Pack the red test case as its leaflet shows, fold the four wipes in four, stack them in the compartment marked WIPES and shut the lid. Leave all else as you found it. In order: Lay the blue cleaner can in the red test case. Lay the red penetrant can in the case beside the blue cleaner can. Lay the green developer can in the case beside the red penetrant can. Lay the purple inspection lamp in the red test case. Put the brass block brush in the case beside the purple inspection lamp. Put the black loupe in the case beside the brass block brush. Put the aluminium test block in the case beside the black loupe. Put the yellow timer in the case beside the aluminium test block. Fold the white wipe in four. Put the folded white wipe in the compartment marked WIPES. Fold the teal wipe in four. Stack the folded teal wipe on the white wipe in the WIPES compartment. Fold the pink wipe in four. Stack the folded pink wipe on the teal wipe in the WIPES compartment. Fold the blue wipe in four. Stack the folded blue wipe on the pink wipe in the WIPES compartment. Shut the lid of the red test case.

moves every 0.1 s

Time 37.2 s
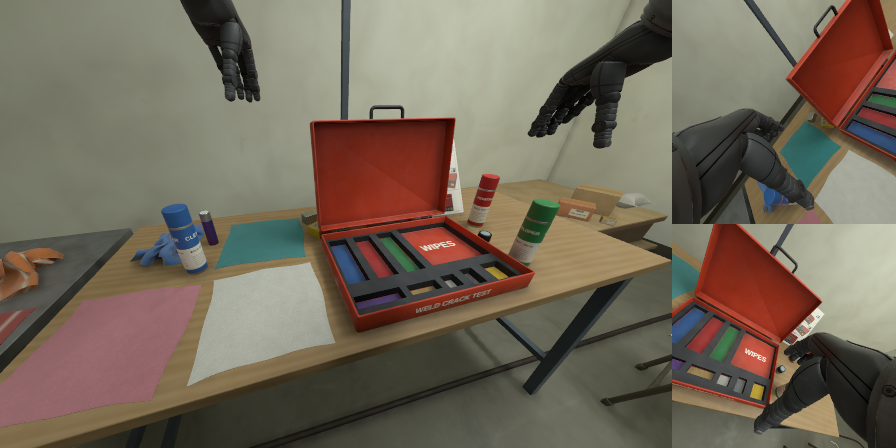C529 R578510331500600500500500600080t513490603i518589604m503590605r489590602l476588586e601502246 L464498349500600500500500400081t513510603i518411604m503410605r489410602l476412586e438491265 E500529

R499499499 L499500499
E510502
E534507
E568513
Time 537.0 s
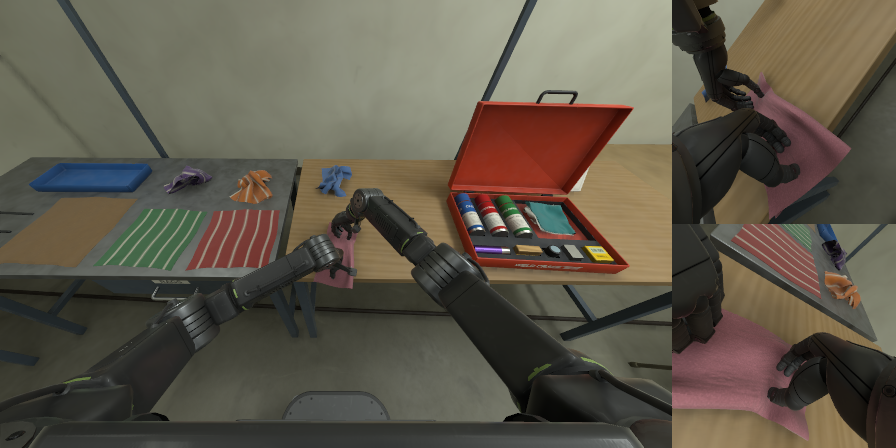C549 R506655370515599493413517546024t513521604i518557605m504558605r489558602l477560592e549593299 L499655336495599484472483406024t512479604i518442605m503443605r490442602l477440591e429610281 E500549

R497495498 L504495496e500494507
R499490498 L501490498e496490510
R500486498m500499499 L500486499e495489510
R500483498i500496499 L501484499i500499500e495488511
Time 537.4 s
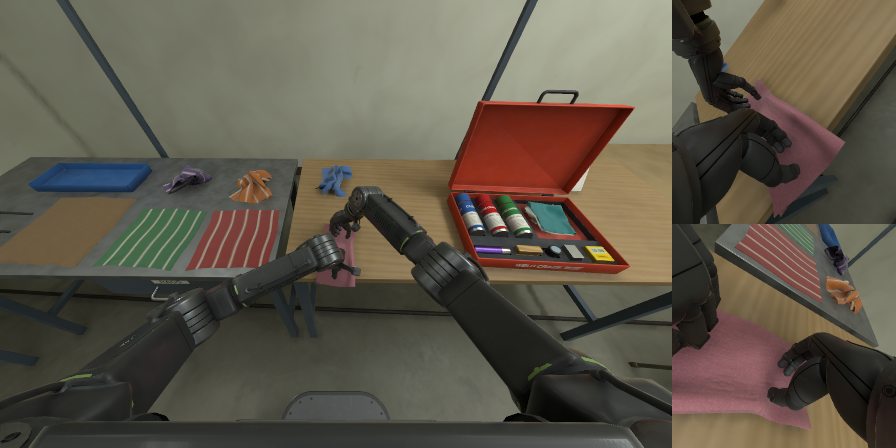C549 R505653369515599493411517543028t513521604i518564606m504559606r489558602l477560592e550593298 L500653334495598483473482405024t512479604i518443605m503443605r490442602l477440591e429608283 E500549

R501483498i500494499 L501483499e496488511
R501485498 L500485499e496488510
R500487498 L500487499e496489509
Le497492506
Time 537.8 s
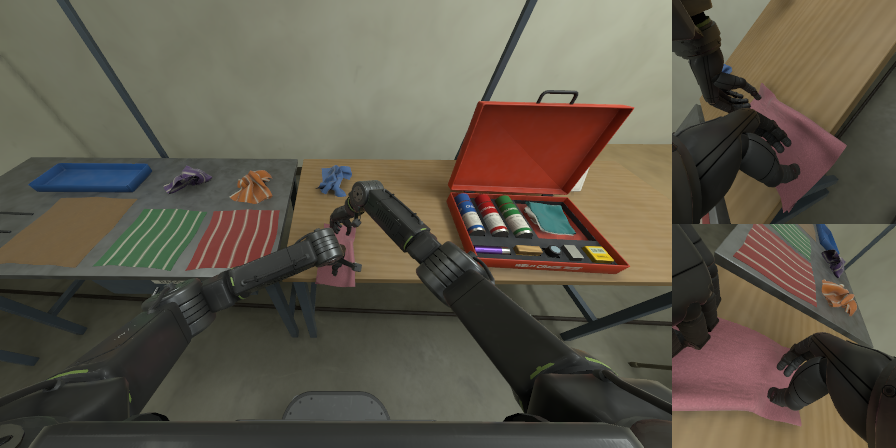C549 R505648369515599493411517543024t513521604i518558605m504558605r489558602l477560592e552593298 L500648334495598483473483405024t512479604i518442605m503443605r490442602l477440591e427604286 E500549

R500495499 L500496499
hold
hold
hold
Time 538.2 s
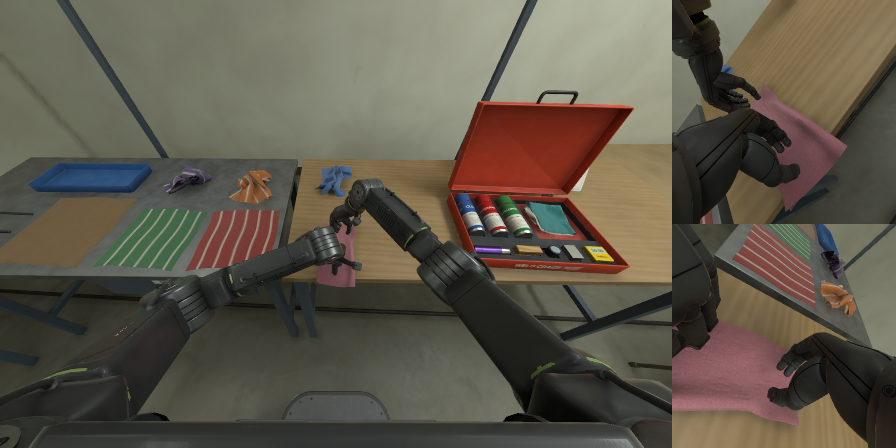C549 R505647369515599493411517543024t513521604i518558605m504558605r489558602l477560592e552592299 L500647334495598483473482405024t512479604i518442605m503443605r490442602l477440591e427603287 E500549

R500498496501503501500t500494500i500506500m500506500r500507500l500506500 L494496499503499499500e491495502
R500496493502507502500t500488500i500512500m500512500r500512500l500509500 L488492500506498498500e481490502
R500494488503512504500t500485500i500514500m500514500r501513501l500512500 L479488500510498497500e470485501
R500492485504516505500m500510500r500510500e527518485 L473485500513497497500e464482497
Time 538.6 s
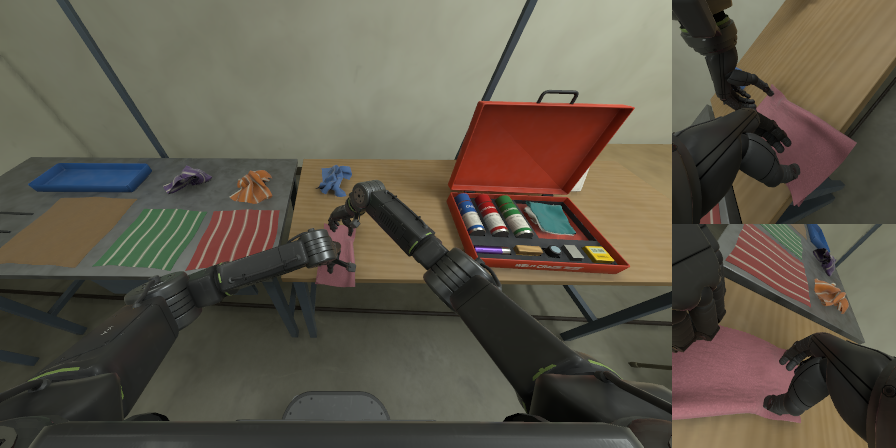C549 R504646367512599494415513551049t513508604i518571605m504571605r490570602l477572592e556595297 L496644335497600490475490404024t512479604i518442605m503443605r490442602l477440591e422601287 E500549

R500491482505518506500 L467482500515497496500e459484491
R500490481505519507500 L463482500516497496500
R499490481506519507500r500501500l500501500 L459484500515498497500
R499490481506519507500 L456488501513498497500
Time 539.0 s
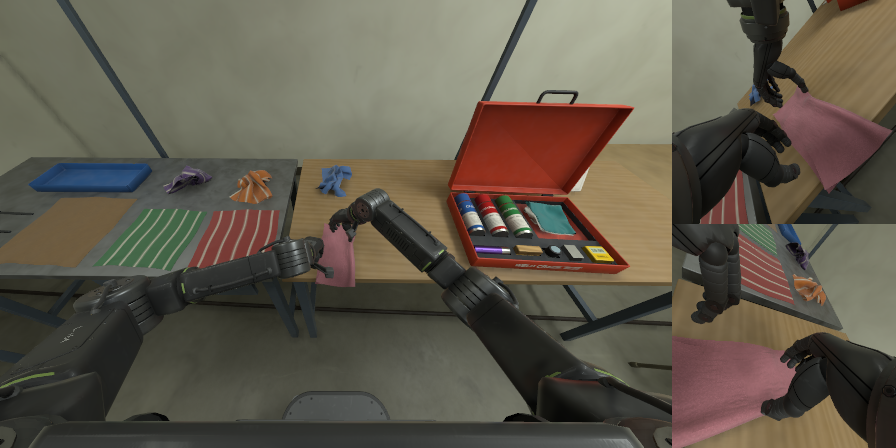C549 R504643363505600498425505566056t513505604i518573605m503573605r489574602l477574592e565602290 L486639336501600506478506403024t512479604i518442605m503443605r490442602l477440591e408596283 E500549

R499492480507519507500l500502500 L453491501511498498500
R498494477508519507500 L451492503509498498500
R497497474509519507500 L451493503509499498500
R496500471510518506500 L451494503508499498500
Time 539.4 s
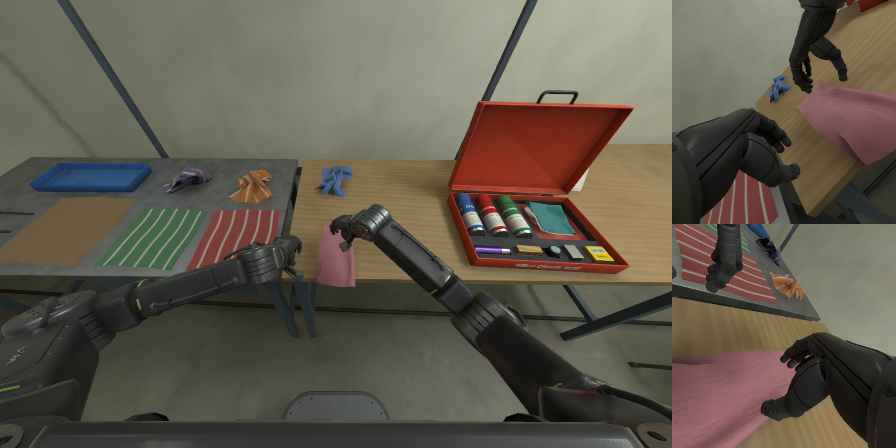C549 R503641355497600508444492582056t513505604i518573605m503574605r489574602l477574592e570609282 L468636337504598519480519404024t512479604i518442605m503443605r490442602l477440591e395592274 E500549

R495502470512518505500 L450494502509499499500
R494502468512517505500 L450494502508499499500
R493502468513517505500 L451494502508499499500
R494503467513517505500 L454495502508499499500
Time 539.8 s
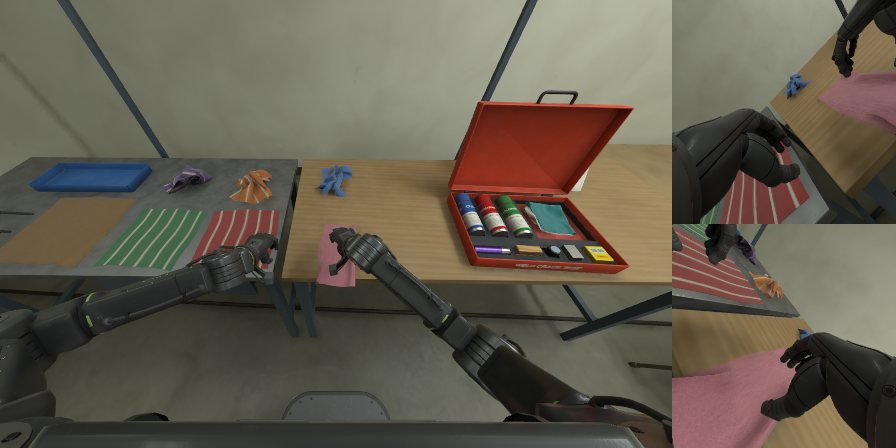C549 R501642346494597522462477590056t513505604i518573605m503574605r489574602l477574592e570618269 L452635339505596528481528406024t512479604i518442605m503443605r490442602l477440591e385585264 E500549

R494504467513518504500 L461495502507499499500
R494503468513518504500 L470496502505499499500
R494503468512517504500 L482497501
R494503469513517504500
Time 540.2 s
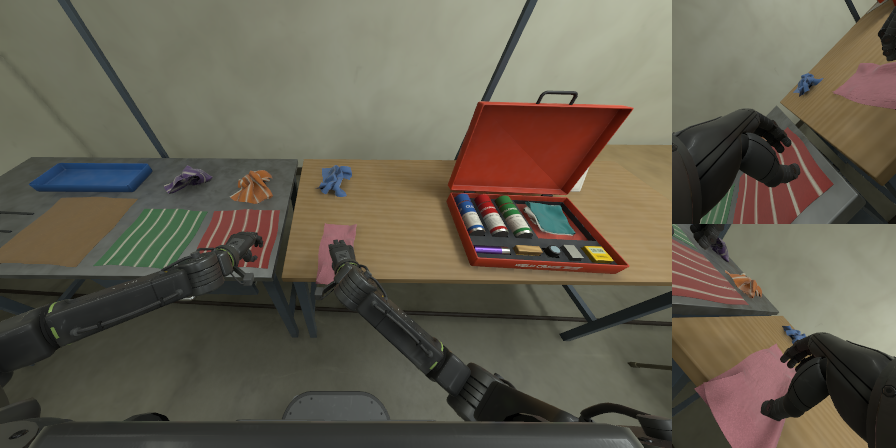C549 R499643336495593537481463591056t513505604i518573605m503574605r489574602l477574592e565625254 L442634340506594533483533407024t512479604i518442605m503443605r490442602l477440591e380580257 E500549

R495505469514515504500e485511457 L498499499501500500500
R496507470516513504500
R498509471518508503500
R499511472520505502500
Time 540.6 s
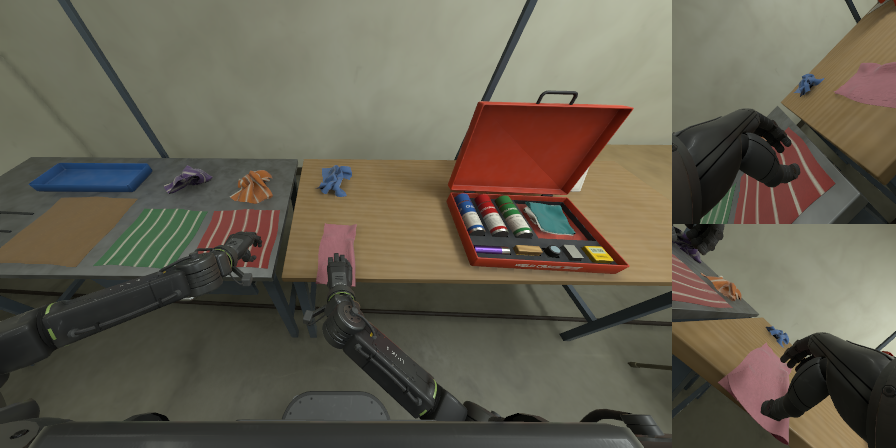C549 R498645328497586551495449586056t513505604i518573605m503574605r489574602l477574592e561628240 L442633340506594534482534408024t512479604i518442605m503443605r490442602l477440591e379580257 E500549

R500512474521502501500
R500514475522500501500
R500515477522499501500
R500517479521499501500
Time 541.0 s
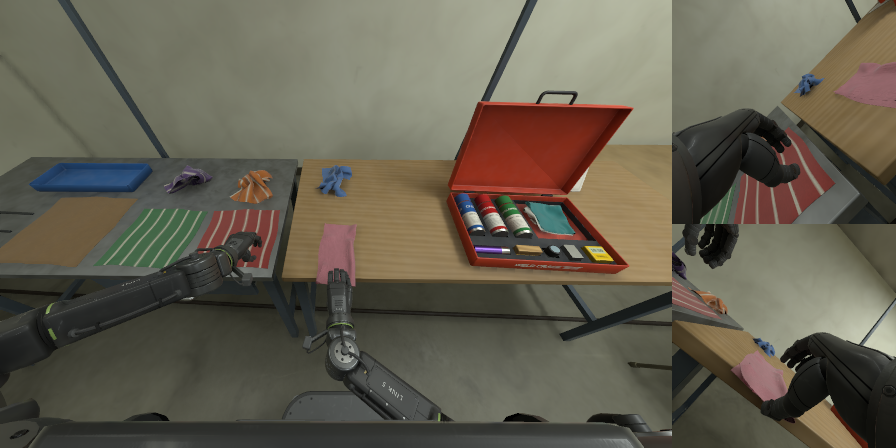C549 R498649320497569572497428569056t513505604i518573605m503574605r489574602l477574592e562628231 L442633340506594534483534408024t512479604i518442605m503443605r490442602l477440591e379580257 E500549

R500518485520500501500
R500520492518500501500
R500521499517500501500
R500521503515499501500
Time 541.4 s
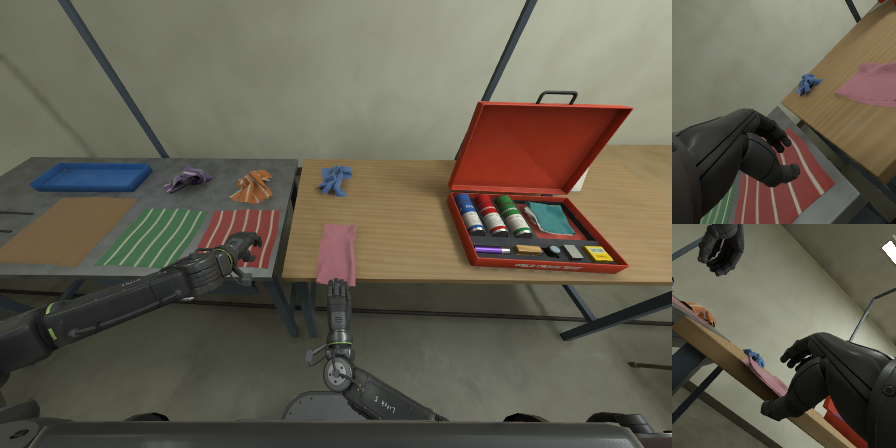C549 R497656318497553585498415553056t513505604i518573605m503574605r489574602l477574592e563628232 L442634340506594533483534408024t512479604i518442605m503443605r490442602l477440591e379580257 E500549

R500518507513499501500
R500514510511499501500
R500509513
R501505515
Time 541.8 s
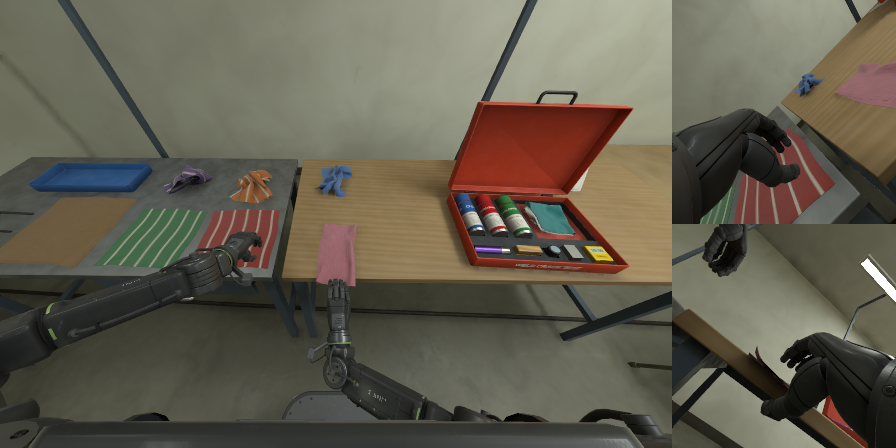C549 R497660322496543590498410543056t513505604i518573605m503574605r489574602l477574592e559629239 L442634340506594533483534408024t512479604i518442605m503443605r490442602l477440591e379580257 E500549

R501502517501500500500
R501500517
R501499518
R501499517
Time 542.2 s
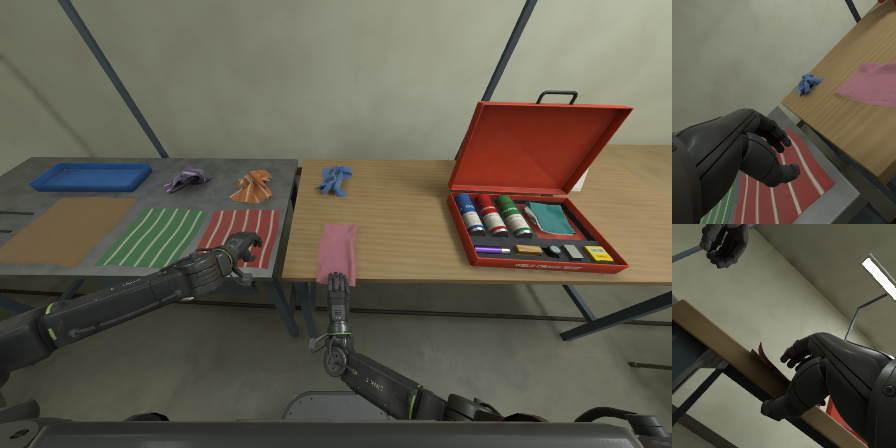C549 R497660328496542591498409542056t513505604i518573605m503574605r489574602l477574592e557628243 L442634340506594533483534408024t512479604i518442605m503443605r490442602l477440591e379580257 E500549

R501499515
R501500512
R501500507
hold
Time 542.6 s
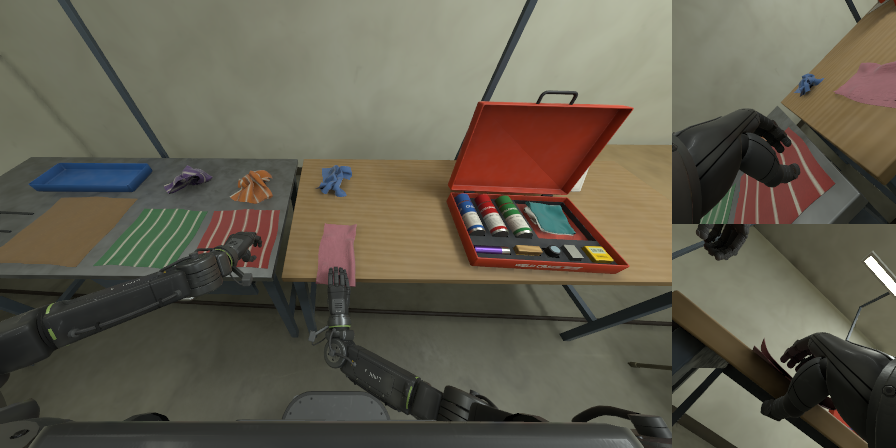C549 R497661332496542591498409542056t513505604i518573605m503574605r489574602l477574592e556628246 L442634340506594533483534408024t512479604i518442605m503443605r490442602l477440591e379580257 E500549

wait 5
L501499500
hold
hold
hold
R501498500
R501497500
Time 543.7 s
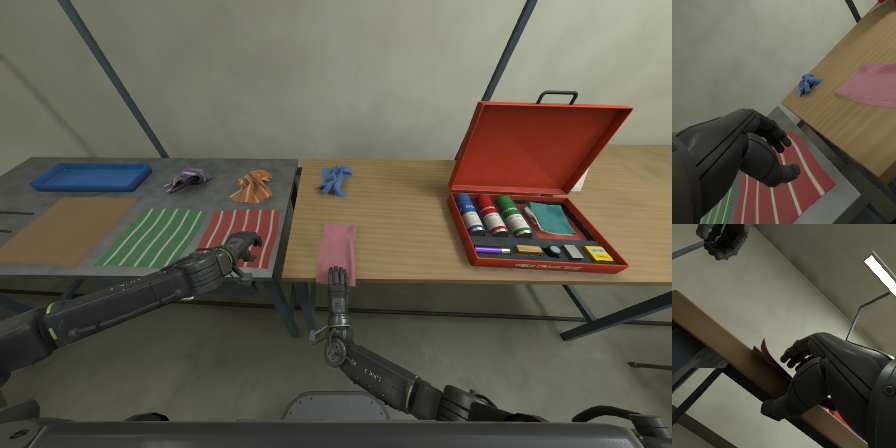C549 R497660332496542591498409542056t513505604i518573605m503574605r489574602l477574592e556628246 L442633340506594533483534408024t512479604i518442605m503443605r490442602l477440591e379580257 E500549

R501494500
R501492500
R500491500
R500490499
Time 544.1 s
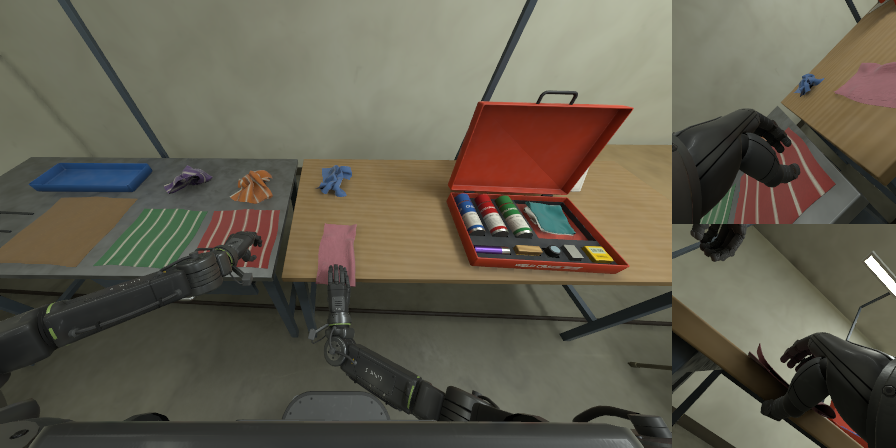C549 R497658332496542591498409542056t513505604i518573605m503574605r489574602l477574592e557628246 L442633340506594533483534408024t512479604i518442605m503443605r490442602l477440591e379580257 E500549

R500490499
R501489499
R501490499
R501490499
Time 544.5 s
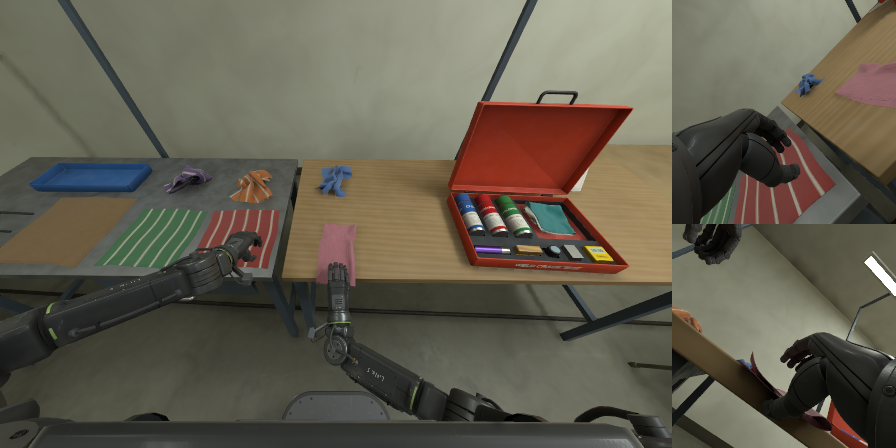C549 R497655332496542590498409542056t513505604i518573605m503574605r489574602l477574592e558628245 L442633340506594533483534408024t512479604i518442605m503443605r490442602l477440591e379580257 E500549

R500490499
R501491499
R501492499
R501494499t500504500i500497500m500497500r500497500l500499500
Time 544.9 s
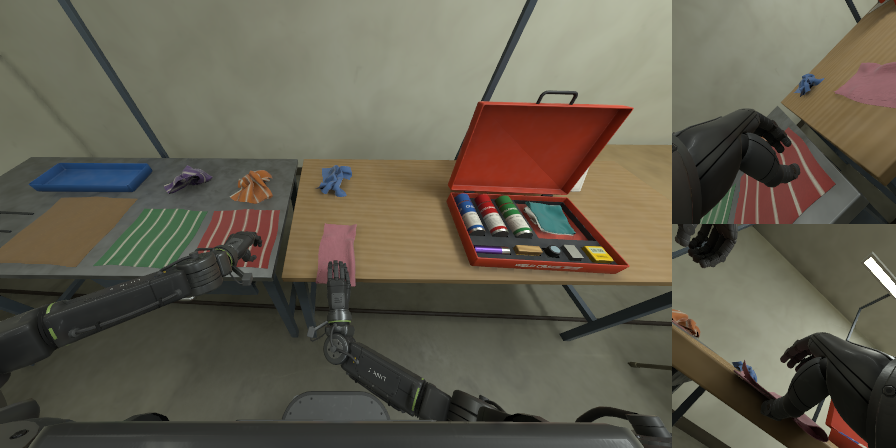C549 R497652332496542590498409542056t513505604i518573605m503573605r489574602l477574592e559628244 L442633340506594533483534408024t512479604i518442605m503443605r490442602l477440591e379580257 E500549

R501496498t500506500i500494500m500495500r500495500l500497500
R501499498t500506500m500495500r500495500l500497500
R501502497t500505500i500495500m500495500r500495500l499500499
R501503497t500504500i500495500m500495500r500495500l499502498
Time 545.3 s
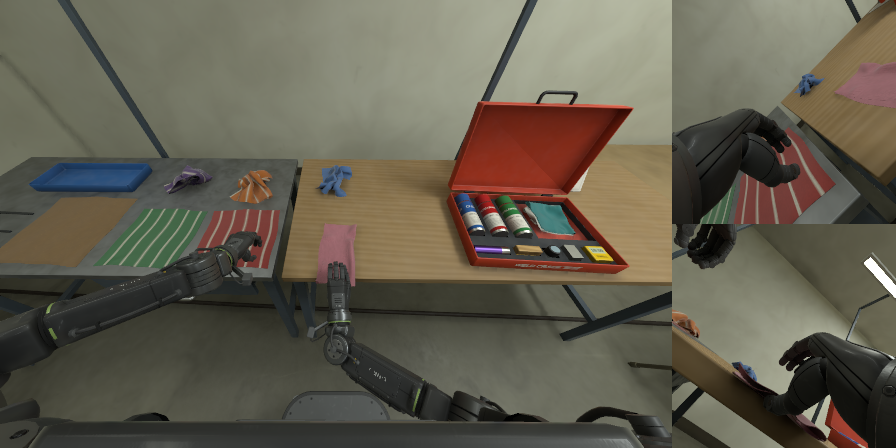C549 R497652332496542591498409542042t513512604i518566605m504567605r489568602l478568593e559628244 L442633340506594533483534408024t512479604i518442605m503443605r490442602l477440591e379580257 E500549

R501503497t500504500i500495500m500495500r500495500l499503498
R501503498t500504500i500495500m500495500r500495500l500506498
R501503498t500504500i500495500m500495500r500495500l500506499
R500503498t500504500i500495500m500495500r500495500
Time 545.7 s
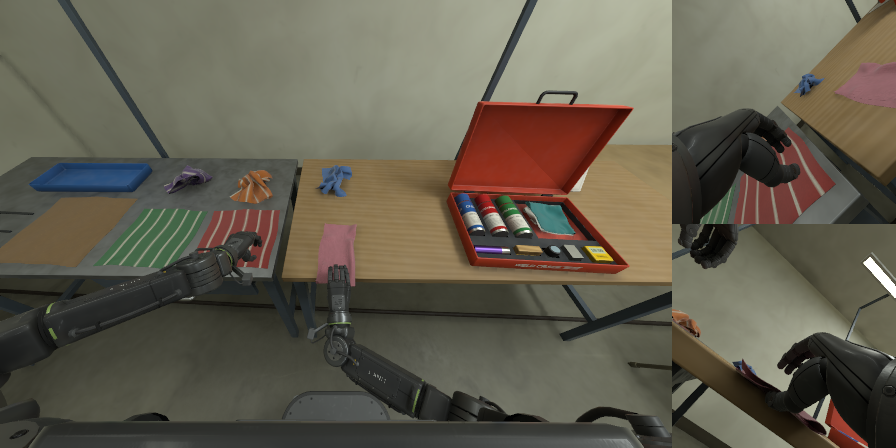C549 R497653331496542591498409542031t513516604i518560605m504561605r489562602l477575591e559628244 L442633340506594533483534408024t512479604i518442605m503443605r490442602l477440591e379580257 E500549

R501503497t500504500i500495500m500495500r500495500
R501503497t500504500i500495500m500495500r500495500
R501503497t500504500i500495500m500495500r500495500
R501503498i500495500m500495500r500495500
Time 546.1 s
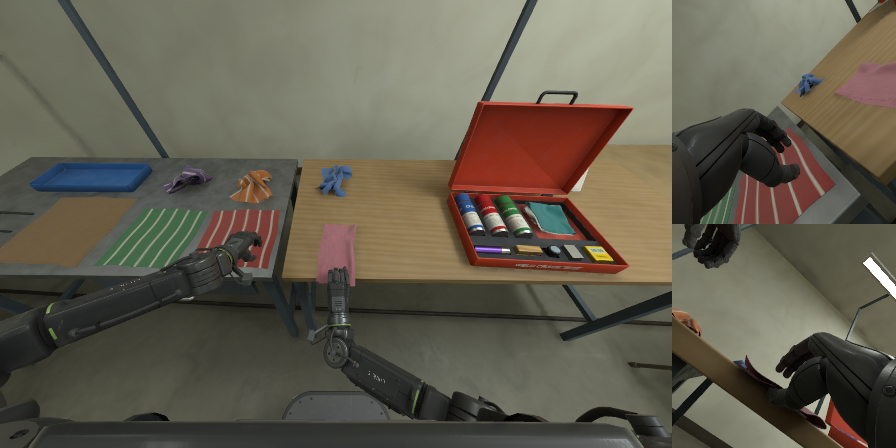C549 R497654330496542591498409542022t513520604i518554605m504555605r489556602l477575591e559628244 L442633340506594533483534408024t512479604i518442605m503443605r490442602l477440591e379580257 E500549

R501503498t500503500i500495500m500495500r500495500
R501503498t500504500i500495500m500495500r500495500
R501504497i500495500m500495500r500495500
R501504497t500504500i500495500m500495500r500495500
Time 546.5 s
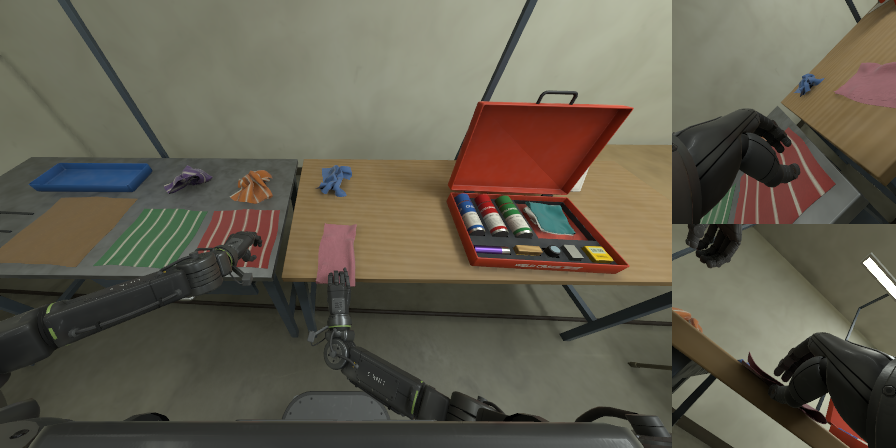C549 R497656330496542591498409542011t513524604i518548605m504548605r489549602l477575591e559628244 L442633340506594533483534408024t512479604i518442605m503443605r490442602l477440591e379580257 E500549

R500504497t499504500i500495500m500495500r500495500
R500503497t499504500i500494500m500495500r500495500
R500503498t500504500i500494499m500494500r500495500
R501503498t500504500i500495499m500494500r500494500
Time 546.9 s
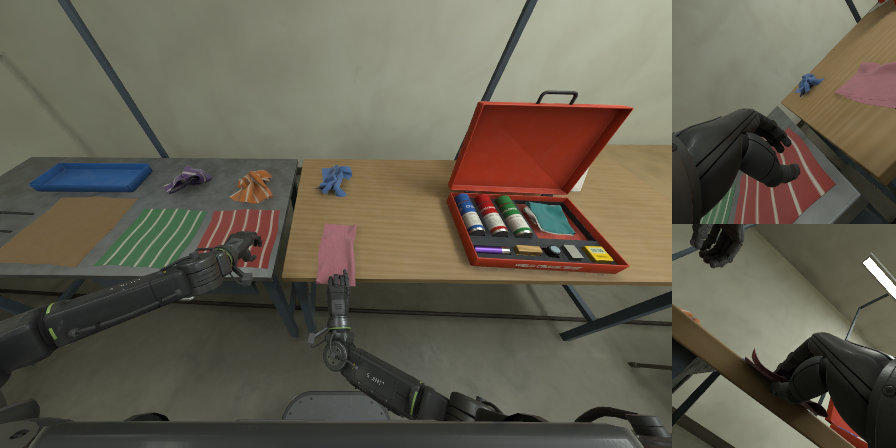C549 R497657329496542591498409542001t512528604i518542605m504543606r489544602l477575591e558628244 L442633340506594533483534408024t512479604i518442605m503443605r490442602l477440591e379580257 E500549

R501502498t500504500i500496499m500495500r500494500
Rt500506500
Rt500508499m500498498
Rt500509499
Rt501508497i499495498m500494497l500499500
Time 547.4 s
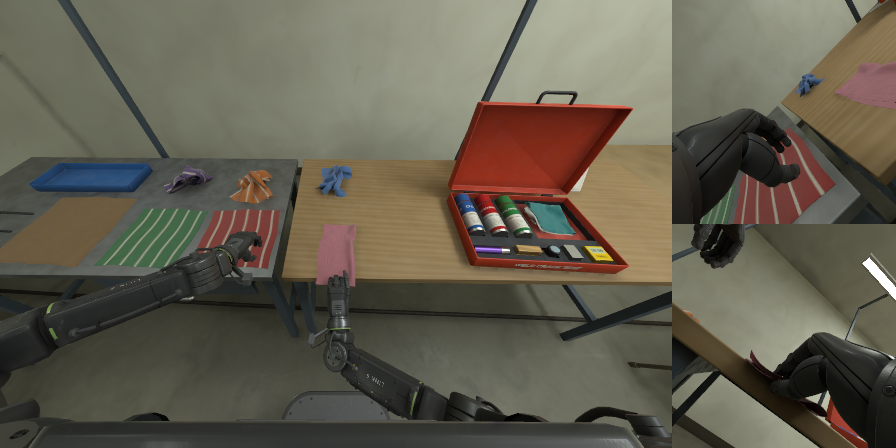C549 R497657329496542591498409542000t512530606i519542605m503543607r489540604l477575591e558628244 L442634340506594533483534408024t512479604i518442605m503443605r490442602l477440591e379580257 E500549

Rt501512496i498492497m501493497
Rt501515494i498491496m501492497r501496498l500498500
hold
Rt502515495l500498500
hold
Rl500498500
R501500499
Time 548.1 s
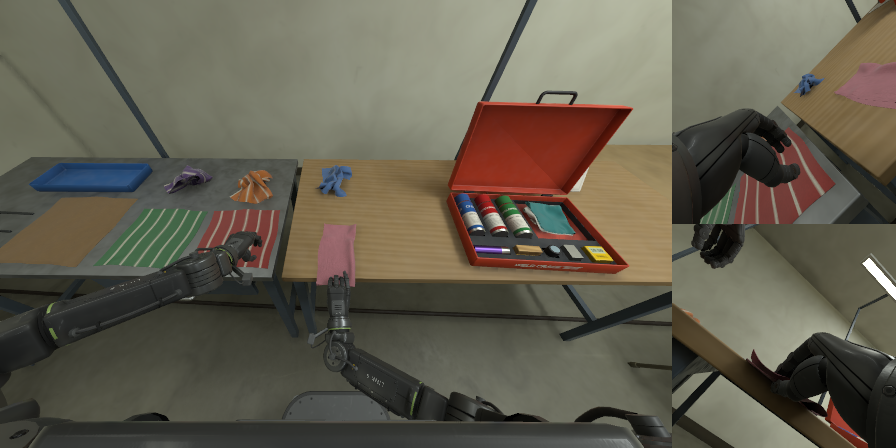C549 R497657329496542591498409542000t512529605i518541605m503542607r489540603l477571591e558628244 L442633340506594534483534408024t512479604i518442605m503443605r490442602l477440591e379580257 E500549

R501498499l500498500
R501495500
R501491501499500500500
R501487502496501500500r501498499l500498500
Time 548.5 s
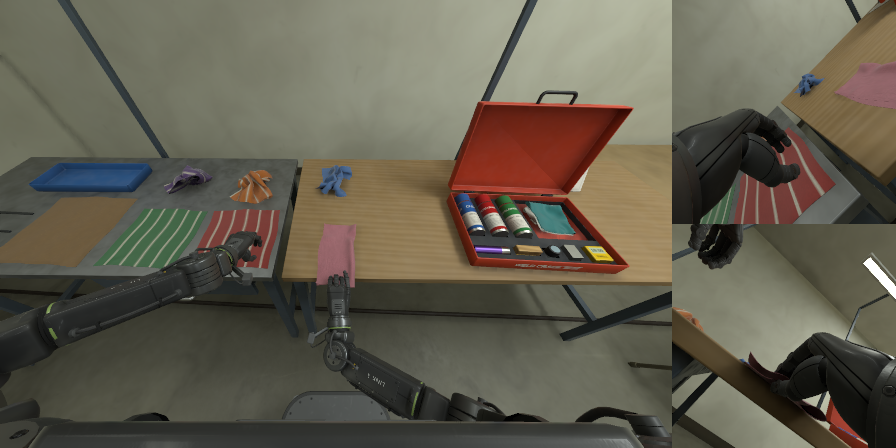C549 R497656329496543590498410543000t512529605i518542605m503540607r490537602l477569591e559628243 L442633340506594533483534408024t512479604i518442605m503443605r490442602l477440591e379580257 E500549

R501483505493501500500
R502479507489501500500
R502477510486501500500l500498500
R502476512484501499500
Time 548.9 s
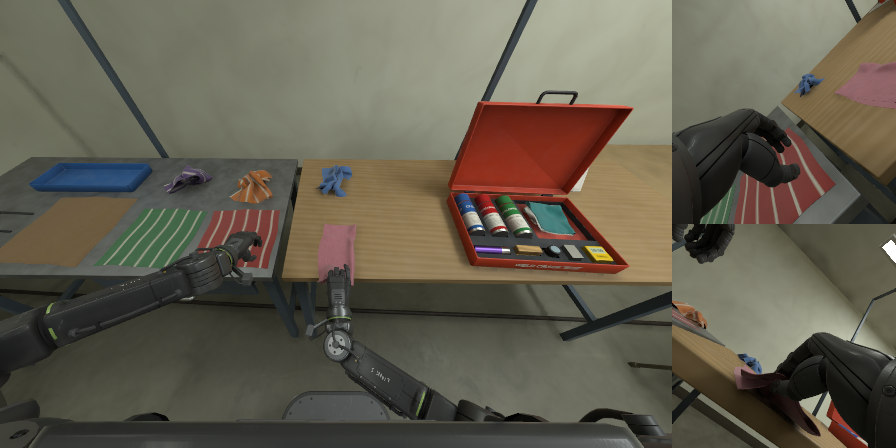C549 R497650332497554584498416554000t512529605i518542605m503540607r490537602l477567591e560628241 L442633340506594534483534408024t512479604i518442605m503443605r490442602l477440591e379580257 E500549

R502475514483500499500
R502476515483500500500l500499500
R502476517483501500500l500499500e491500507
R502479519483501500500e494498520
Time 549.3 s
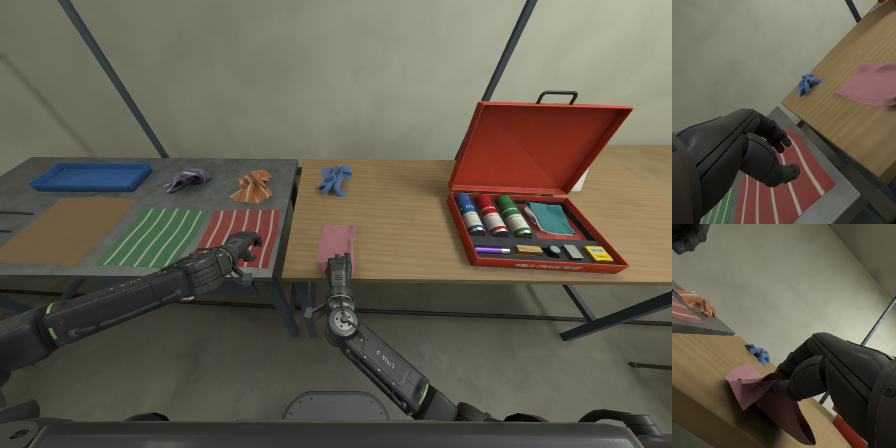C549 R498643337498570572499428570000t512529605i518542605m503540607r490537602l477566591e558629239 L442633340506594534483534408024t512479604i518442605m503443605r490442602l477440591e379580257 E500549

R502482521483501500500l500498500e496496529
R502484522483501500500
R502485523483501500500
R502485523483501500500l500499500
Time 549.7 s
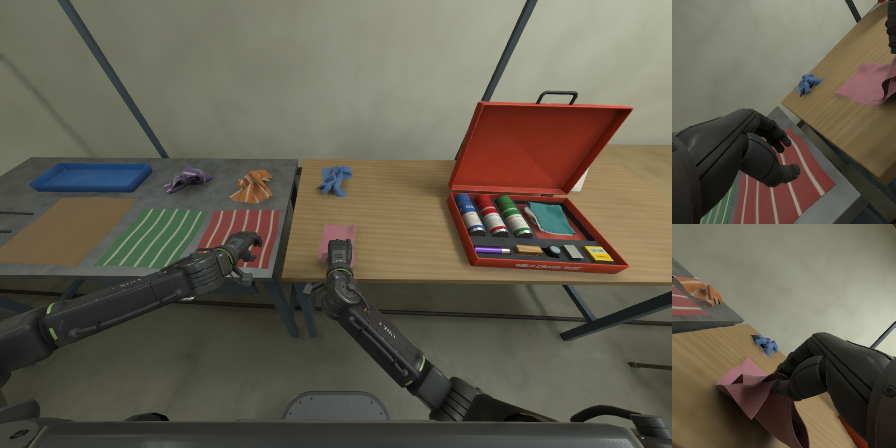C549 R498639343499581559500441581000t512529605i518542605m503540607r490537602l477564591e556628249 L442634340506594533483534408024t512479604i518442605m503443605r490442602l477440591e379580257 E500549

R502485524483501500500
R502486524482501500500l500499500
R502488524482501500500l500499500
R501492524483501500500l500499500
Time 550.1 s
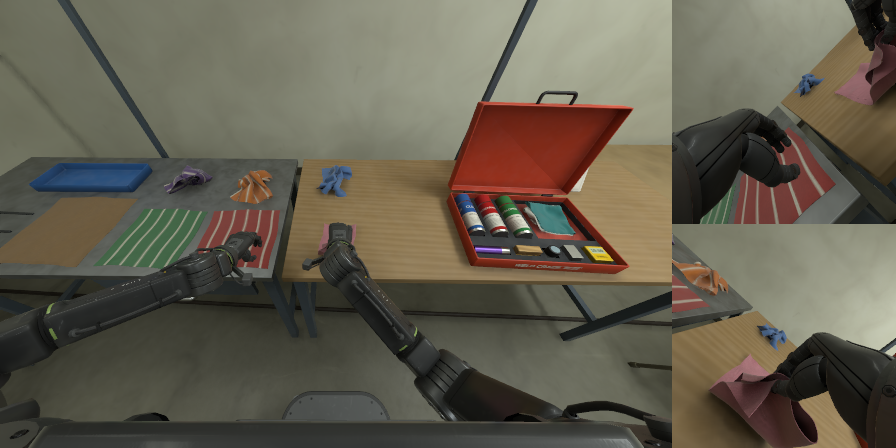C549 R499635352500592539501461592000t512529605i518542605m503540606r490537602l477563591e551625259 L442634340506594534483534408024t512479604i518442605m503443605r490442602l477440591e379580257 E500549

R502498524484501500500l500499500
R502502524484501500500l500499500
R502507524484501500500l500499500e491482534
R502509524484501501500e496479537
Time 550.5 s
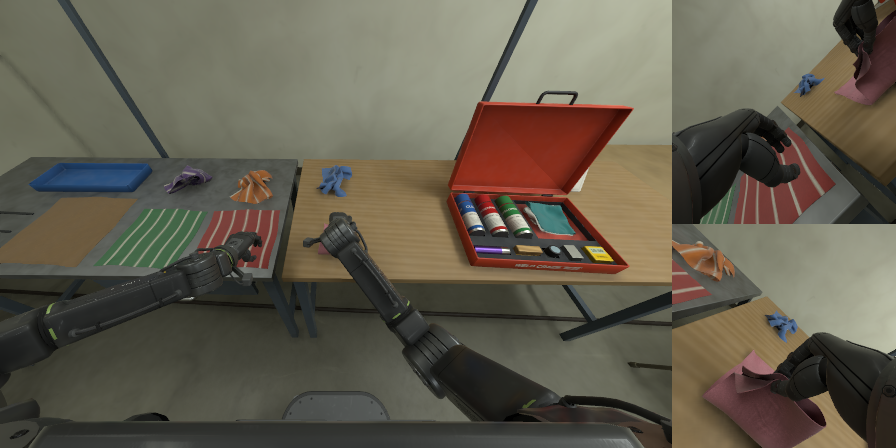C549 R499636359500597524502476597000t512529605i518542605m503540606r490537602l477562591e546620270 L442634340506594534483534408024t512479604i518442605m503443605r490442602l477440591e379580257 E500549

R503510524484502501500e500476538
R503511524485502501500l500499500e500474538
R503512523485501500500e499472536
R503513522486501500500e498471534
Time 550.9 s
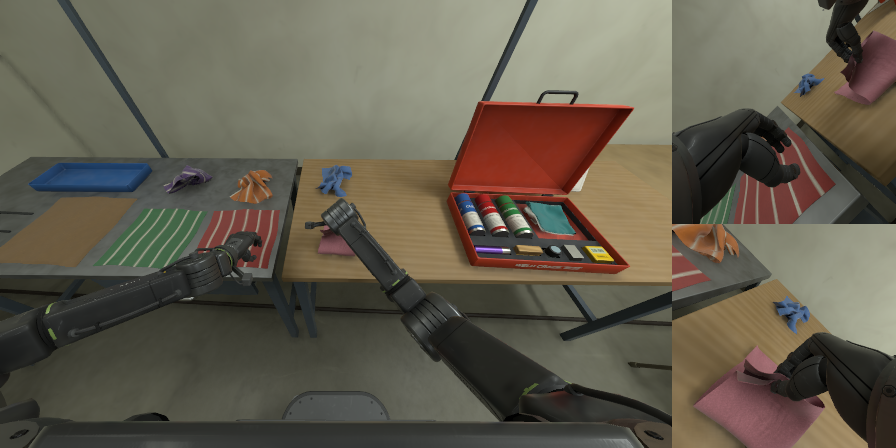C549 R499640367500600504503496600000t512529605i518542605m503540606r490537602l476561591e546611282 L442633340506594533483534408024t512479604i518442605m503443605r490442602l477440591e379580256 E500549

R503514520487501501500l500499500e496470531
R503515519488501501500e494469528
R503517518488501501500e490468527
R503518518489501501500l500499500e486467525
